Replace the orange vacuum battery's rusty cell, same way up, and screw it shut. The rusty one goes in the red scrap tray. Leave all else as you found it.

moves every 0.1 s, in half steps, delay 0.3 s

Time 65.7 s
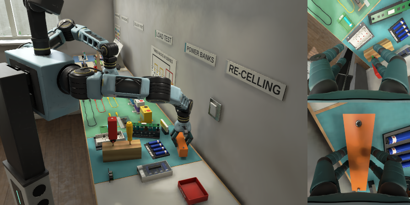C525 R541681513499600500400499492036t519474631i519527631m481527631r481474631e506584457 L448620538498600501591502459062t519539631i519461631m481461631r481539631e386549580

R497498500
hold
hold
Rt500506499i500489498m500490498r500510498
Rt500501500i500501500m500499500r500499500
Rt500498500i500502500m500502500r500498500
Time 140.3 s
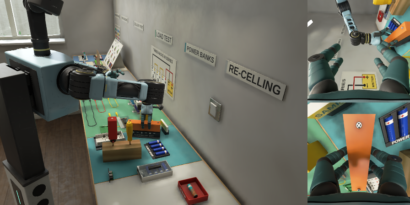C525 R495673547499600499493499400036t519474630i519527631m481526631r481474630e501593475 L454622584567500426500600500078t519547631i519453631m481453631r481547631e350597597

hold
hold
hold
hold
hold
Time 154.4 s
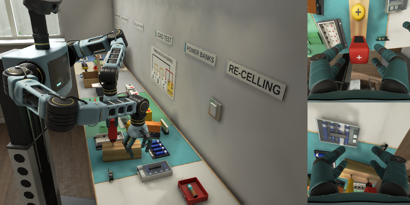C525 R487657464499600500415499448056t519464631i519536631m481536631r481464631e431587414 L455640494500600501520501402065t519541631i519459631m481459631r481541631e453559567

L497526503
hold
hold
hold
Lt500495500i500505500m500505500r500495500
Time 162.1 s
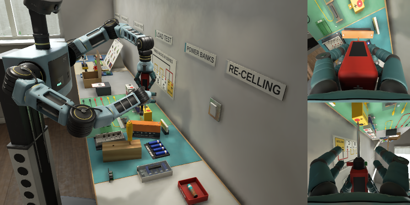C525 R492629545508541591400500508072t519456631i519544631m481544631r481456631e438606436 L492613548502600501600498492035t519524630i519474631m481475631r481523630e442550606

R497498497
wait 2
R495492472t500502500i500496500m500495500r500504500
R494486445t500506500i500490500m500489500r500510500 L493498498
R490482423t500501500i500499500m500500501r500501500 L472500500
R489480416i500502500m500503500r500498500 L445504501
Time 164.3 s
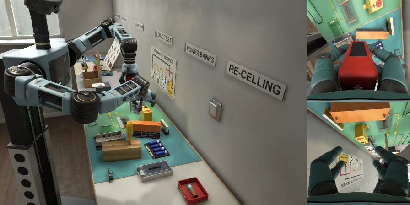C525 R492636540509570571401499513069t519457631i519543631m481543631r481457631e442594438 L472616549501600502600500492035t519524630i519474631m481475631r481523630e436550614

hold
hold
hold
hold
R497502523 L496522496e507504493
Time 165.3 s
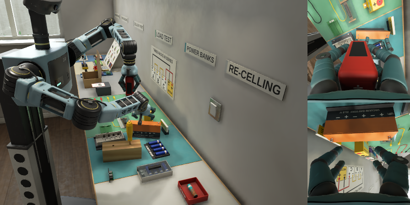C525 R492655544509570570401500513069t519457631i519543631m481543631r481457631e441603445 L472620548501600502600500492035t519524630i519474631m481475631r481523630e437550614

R497516497 L496510496
hold
hold
hold
R496498499
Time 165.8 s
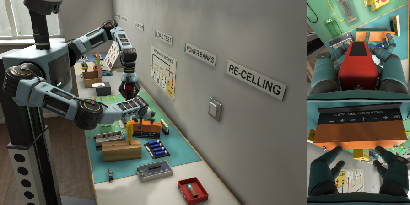C525 R492663548509571570401500513069t519457631i519543631m481543631r481457631e440607450 L471628548500600502600500492035t519524630i519474631m481476630r481523630e439552613

R496502499
R497508497
R497514497
R497516497
R497518497
hold
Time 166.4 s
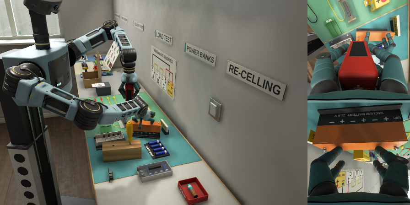C525 R492664548510570570401500513069t519457631i519543631m481543631r481457631e440607450 L471628548501600502600500492035t519524630i519474631m481476630r481523630e439552613

hold
R496518499
R496520499t501499500 L501504501
L501512501
L501516501
Ri500501501 L501516501
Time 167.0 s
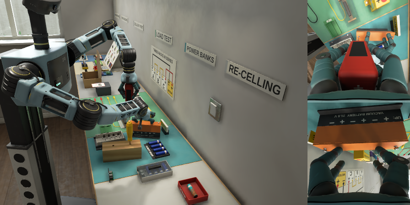C525 R492664548510570571401500514069t518457631i519543631m481543631r481457631e440608451 L471628548501600502600499492035t519524630i519474631m481476630r481523630e439553613

L503514500
L501512499
L500514500
hold
Ri500502501 L501512501
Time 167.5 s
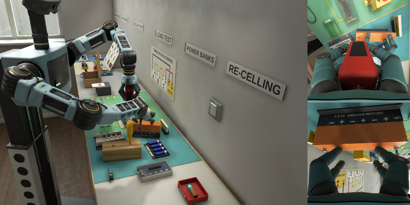C525 R492664548510570571401500514069t518457631i519543631m481543631r481457631e440608451 L471631548501600502600499492035t519524630i519474631m481476630r481523630e439554613

L501510501
Rt502500500i500503501
Rt502501501
hold
Ri500503501
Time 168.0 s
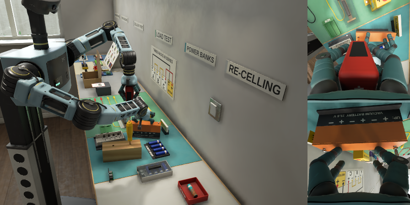C525 R492664548510570571401500514069t518456631i519542631m481543631r481457631e440608451 L471631548501600502600499492035t520525630i519474631m481476630r481523630e440554613

L500510503
Ri500503501
Lt499469486i501548468m501545470r501456473
Ri500504501 L501510501i501548468m501545470r501456473
Li501548468m501545470r501456473
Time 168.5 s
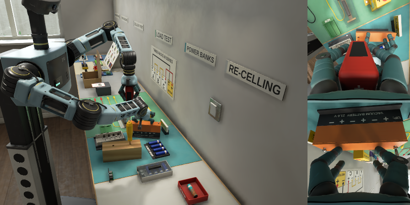C525 R492664548510570571401500514069t518457631i519542631m481543631r481457631e440608451 L471632548501600502600499492035t520525630i519474631m481476630r481523630e440554613

Li501548468m501545470r501456473
Rt502500500 L499510501i501548468m501545470r501456473
Li501548468m501545470r501456473
Li501548468m501545470r501456473
L501512501i501548468m501545470r501456473
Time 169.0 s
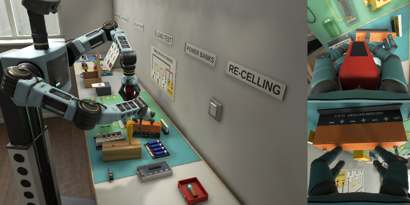C525 R492664548510570571401500514069t518457631i519542632m481543631r481457631e440608451 L471632548501600502600499492035t519525630i519474631m481476630r481523630e440554613

Li501548468m501545470r501456473
Li501548468m501545470r501456473
L499510501i501548468m501545470r501456473
Ri500505500 Li501548468m501545470r501456473
Li501548468m501545470r501456473
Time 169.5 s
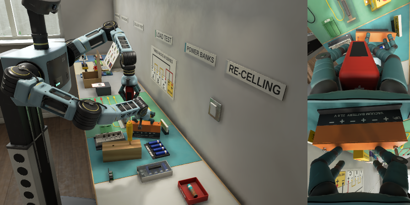C525 R492664548509570571401500513069t519457631i519542632m481543631r481457631e440608451 L471632548501600502600499492035t519525630i519474631m481476630r481523630e440554613

Rt501500499 L500510503i501548468m501545470r501456473
Li501548468m501545470r501456473
Ri500505500 Li501548468m501545470r501456473
L500512500i501548468m501545470r501456473
Rt501500501 Li501548468m501545470r501456473
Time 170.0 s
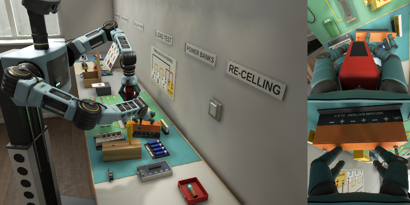C525 R492664548510570571401500513069t519457631i519543631m481543631r481457631e440608451 L471632548501600502600499492035t519525630i519474631m481476630r481523630e440554613

Li501548468m501545470r502456473
L499510501i501548468m501545470r502456473
Li501548468m501545470r502456473
L500510503i501548468m501545470r502456473
L500512503i501548468m501545470r502456473
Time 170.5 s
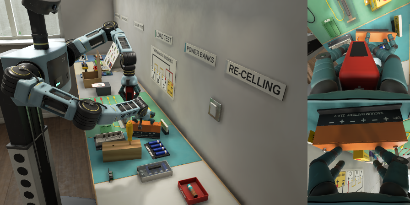C525 R492664548510570571401500513069t519457631i519543631m481543631r481457631e440608451 L471632548501600502600499492035t519525630i519474631m481476630r481523630e440554613

Ri500505500 Li501548468m502545471r502456474
Li501548468m502545471r502456474
L500512500i501548468m502545471r502456474
Li502548468m502545471r502456473
Rt501499500 Li502548468m502545471r502456473
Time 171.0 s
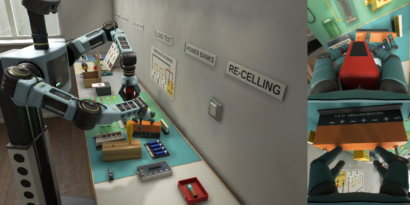C525 R492664548510570571401500514069t519457631i519543631m481543631r481457631e440608451 L471633548501600502600499492035t519525630i519474631m481476630r481523630e440554613

Li502548468m502545471r502456473
Rt501499501 Li502548468m502545471r502456473
Lt498469487i502548468m502544471r502456473
Li502548468m502544471r502456473
Li502548468m502544471r502456473
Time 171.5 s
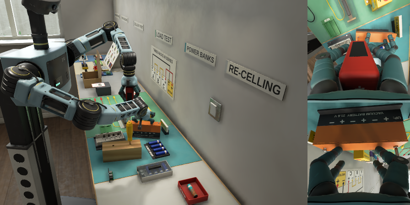C525 R492664548510570571401500514069t519457631i519543631m481543631r481457631e440608451 L471633548501600502600499493035t520525630i519474631m481477630r481523630e440554612

Li502548468m502544471r502456473
Rt502499500 Li502548468m502544471r502456473
Li502548468m502544471r502456473
Ri500506501 Li502548468m502544471r502456473
L500510503i502548468m502544471r502456473
L500506503500498500500i502548468m502544471r502456473
L500500503500492500500i502548468m502544471r502456473
Rt501498500 L500490503500490500500i502548468m502544471r502456473
L500474503500492500500i502548468m502544471r502456473
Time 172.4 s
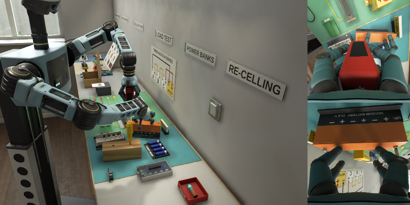C525 R492664548510570571401500514069t519457631i519543631m481543631r481457631e440608451 L471633548501600502600499494035t519525630i519474631m481477630r481523630e440554612

Ri500505500 L499440501t499468486i502548468m502544471r502456473
R496520499 L503410500i502548468m502544471r502456473
R496518499 L525406498i502548468m502544471r502456473
L554418495501504501500i502548468m502544471r502456473
Rt501497500 L588446493501508501500i502548468m502544471r502456473
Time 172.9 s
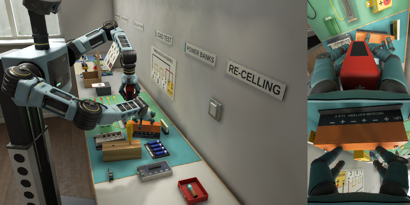C525 R492664548510570571401500514069t518458631i519544632m481543631r481457631e440608451 L472628548501600502600499500035t519525630i519474631m481476630r481523630e439553613

R497520500i500505500 L609474489500510500500i502548468m502544471r502456473e536500445
L622492490500510500500i502548468m502544471r502456473e543510436
R496520499 L625500491500510500500i502548468m502544471r502456473e546518427
Rt502496500i500504500 L623510492500510500500i502548468m502544471r502456473e548528423
L615522492500508497500i502548468m502544471r502456473e545536423
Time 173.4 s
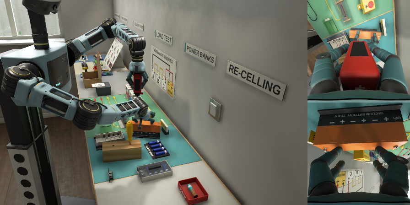C525 R492664548510570571401500514070t518458631i519543631m481543631r481457631e440608451 L485613547500600503600500497035t519525630i519474631m481476630r481523630e441550608

L581548494500506497500i502548468m502544471r502456473e535542444
L545570498i502548468m502544471r502456473e523540469
Ri500504500 L517570500i502548468m502544471r502456473e513532490
Rt502496500 L504556501i502548468m502544471r502456473e509524497
L500532500i502548468m502544471r502456473e504512499
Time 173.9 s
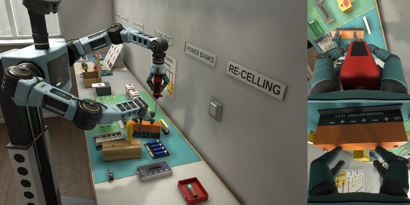C525 R492664548510570571401500514070t519458631i519543631m481543631r481457631e440607451 L510616545499600502599501490035t519525630i519474631m481476630r481523630e451556592

Rt502495500 Li502548468m502544471r502456473
Ri500504500 Li502548468m502544471r502456473
Li502548468m502544471r502456473
Li502548468m502544471r502456473
Li502548468m502544471r502456473
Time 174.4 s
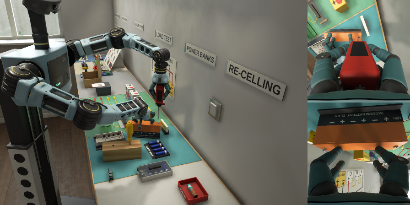C525 R492664548510570571401500514070t519457631i519543631m481543631r481457631e440607451 L512627545500600502599500489035t519525630i519474631m481476630r481523630e452561590

Rt501496500 Li502548467m502544471r502456473
L503500500i502548467m502544471r502456473
L504502501i502548467m502544471r502456472
Li502548468m502544472r502456473
Rt501496500 Li502548468m502544472r502456473
Li502548468m502544472r502456473
Ri500503501 Li502548467m502544471r502456472
L500498500i502548467m502544471r502456472
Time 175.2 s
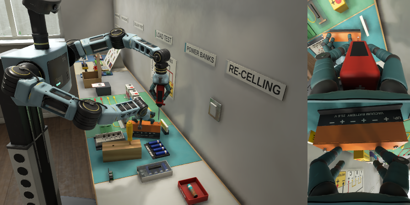C525 R492664548510570571401500514071t519457631i519543631m481543631r481457631e440607451 L513628545500600502599500489035t519525630i519474630m481476630r481523630e453561590

L500502500i502548468m502544472r502456473
Rt502498501 L503510497i502548468m502544472r502456473
Rt502499501 L501518496i502548468m502544472r502456473
L501520496i502548467m502544471r502456472
L500518500i502548467m502544471r502456472
Rt501501500i500497500m500496500r500504500 L501516501i502548468m502544472r502456473
Rt500507500i500488500m500488500r500511500 L501516501i502548468m502544472r502456473
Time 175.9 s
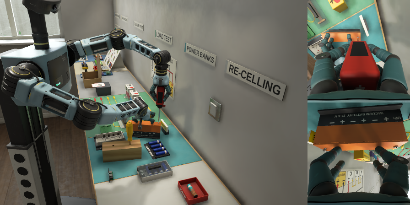C525 R492664548510570571401500514072t519455631i519543631m481543631r481457631e440607451 L513630545500600502599500489035t519525630i519474631m481476630r481523630e453562590

Rt500512499i500481498m500481498r500519498 L501518501i502548468m502544472r502456473
Ri500483499m500485499r500514499 L501516501i502548468m502544472r502456473
R501520499t500508500i500489500m500496500r500504500 Li502548468m502544472r502456473
Rt501502500i500494500m500505501r500495501 Li502548468m502544472r502456473
R503522500t501499501i500497501m500509501r500492501 L501514501i502548468m502544472r502456473
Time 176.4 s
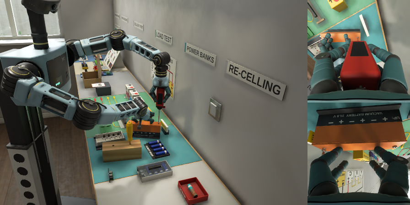C525 R491664548510570571401500514064t518460631i519540631m481531630r481469630e440608451 L513632545501600502599500489035t519525630i519474630m481477630r481523630e453563589

Rt501497501i500498501m500509501r500492501 Li502548468m502544472r502456473
R501522499i500499500m500507500r500493500 Li502548468m502544472r502456473
Rt501496500i500500501m500505500r500494500 L503514503i502548468m502544471r502456472
Rt501495500i500501501m500504500 Li502548468m502544471r502456472
R501520499r500497500 Li502548468m502544472r502456473
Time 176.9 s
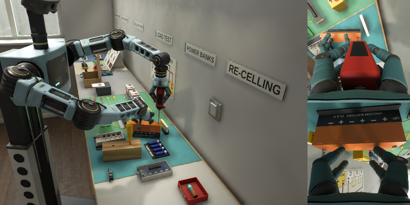C525 R491664548510570571401500514059t518464631i519539631m481535631r481465631e440608451 L513632545501600503599500489035t519525630i519474630m481476630r481523630e453563589

Ri500502501m500502500r500498500 Li502548468m502544472r502456473
Rm500502500r500498500 L501516501i502548468m502544472r502456473
Li502548468m502544472r502456473
L501514501i502548468m502544472r502456473
Li502548468m502544472r502456473
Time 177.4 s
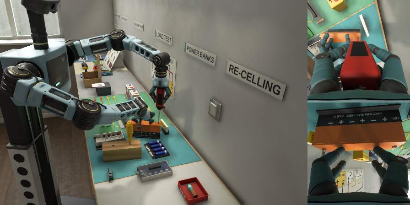C525 R491664548509570571401500514060t518463631i519539630m481540631r481460631e440608451 L513632545501600502599499489035t519525630i519474630m481477630r481523630e453563589

Rt501495501 Li502548468m502544472r502456473
Rm500501500r500499500 L501514501i502548468m502544472r502456473
Li502548468m502544472r502456473
Rt501496500 L503514503i502548468m502544472r502456473
Li502548468m502544472r502456472
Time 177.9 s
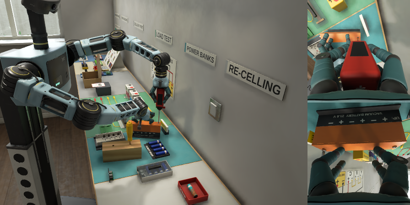C525 R491664548509570571401500514061t518462631i519539631m481541631r481459631e440608451 L513632545501600502599500489035t519525630i519474630m481477630r481523630e453563589

L501514501i502548468m502544472r502456472
L501514501i502548468m502544472r502456472
Li502548468m502544472r502456473
L501514501i502548468m502544472r502456472
L501514501i502548468m502544472r502456472
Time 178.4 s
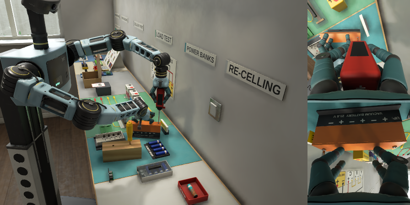C525 R491664548509570571401500514062t518462631i519540631m481541631r481459631e440608451 L513632545501600502599500489035t519525630i519474630m481477630r481523630e453563589

Li502548468m502544472r502456472
Li502548468m502544472r502456472
L501514501i502548468m502544472r502456472
Li502548468m502544472r502456472
Li502548468m502544472r502456472
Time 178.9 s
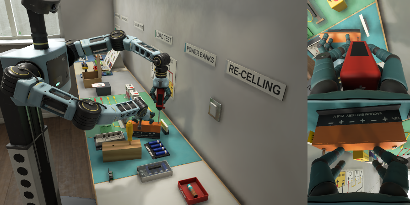C525 R491664548509570571401500514062t518462631i519540631m481541631r481459631e440608451 L513633545501600502599500489035t519525630i519474630m481477630r481523630e454564589

L501514501i502548468m502544472r502456472
Li502548468m502544472r502456472
Li502548468m502544472r502456472
Li502548468m502544472r502456472
Li502548468m502544472r502456472
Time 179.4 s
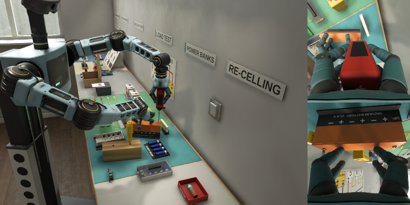C525 R491664548509570571401500514062t518461631i519539631m481541631r481459631e440608451 L513633544501600502600500490035t519525630i519474630m481477630r481523630e454564589

R501522499 Li502548468m502544472r502456472
L501516504i502548468m502544472r502456472
Li502548468m502544472r502456472
Li502548468m502544472r502456472
L503514503i502548468m502544472r503456472
Li502548468m502544472r503456472
Li502548468m502544472r503456472
Li502548468m503544472r503456472
Li502548468m503544472r503456472
Li502548468m503544472r503456472
